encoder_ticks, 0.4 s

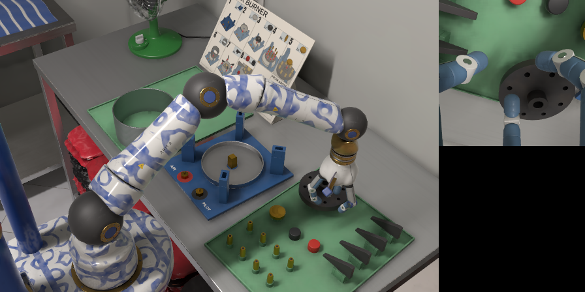R joints -8 53 -44 71 36 70 -125, 607 -156 138, 0 1 -100, 4 100 1, 52, tips 0 -34 146, 29 17 147, -29 17 146. Torso joints 583. Base. Camera -149 -734 1175, 42 59 -69, 82 -58 0
1961,2649,1550,2861,2463,2841,630,52,0,-34,146,29,17,147,-29,17,146,583,0,0,2048

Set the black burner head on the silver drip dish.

1927,2730,1555,2716,2489,2891,743,52,0,-35,146,30,17,146,-29,17,146,583,0,0,2048
